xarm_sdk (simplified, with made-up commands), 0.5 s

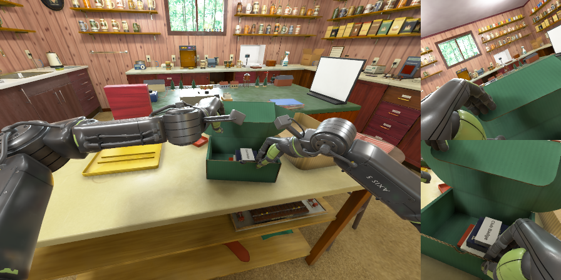R 520 -74 85, -4 46 -89, 99 11 1, 0, tips 15 40 124, 17 52 125, 4 53 125, -13 53 122, -26 53 110. L 566 59 202, 61 -25 -75, -78 -8 -61, 42, tips 15 -18 124, 21 -74 125, 4 -76 125, -11 -81 120, -27 -77 110. Base. Head 10 32. Camera 109 16 414, 84 14 -52, 17 -99 0
right.set_servo_cartesian([520.1, -74.4, 85.3, 179.3, -27.7, 96.5])
right.set_gripper_position(0)
right.move_thumb(14.7, 40.4, 124.3)
right.move_index(17.4, 52.4, 124.9)
right.move_middle(4.0, 53.0, 124.6)
right.move_ring(-12.6, 52.7, 122.1)
right.move_little(-25.5, 52.6, 109.6)
left.set_servo_cartesian([565.9, 59.1, 202.0, -140.7, -14.2, -95.3])
left.set_gripper_position(370)
left.move_thumb(15.1, -18.3, 124.2)
left.move_index(21.3, -73.8, 125.0)
left.move_middle(3.9, -76.4, 124.7)
left.move_ring(-11.3, -80.9, 119.9)
left.move_little(-27.4, -76.7, 109.7)
base.move(0.0, 0.0, 0.0)
head.move(9.6, 31.6)

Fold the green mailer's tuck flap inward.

right.set_servo_cartesian([520.5, -75.9, 81.3, 180.1, -28.3, 95.4])
right.set_gripper_position(45)
right.move_thumb(14.9, 35.7, 124.2)
right.move_index(17.1, 57.4, 125.3)
right.move_middle(3.8, 57.9, 124.8)
right.move_ring(-13.0, 56.9, 122.3)
right.move_little(-25.5, 55.5, 109.6)
left.set_servo_cartesian([555.9, 72.8, 246.0, -162.2, -17.3, -88.8])
left.set_gripper_position(350)
left.move_thumb(14.9, -18.8, 124.3)
left.move_index(21.9, -73.8, 125.2)
left.move_middle(4.0, -74.6, 125.2)
left.move_ring(-12.2, -74.6, 121.2)
left.move_little(-27.2, -76.3, 109.4)
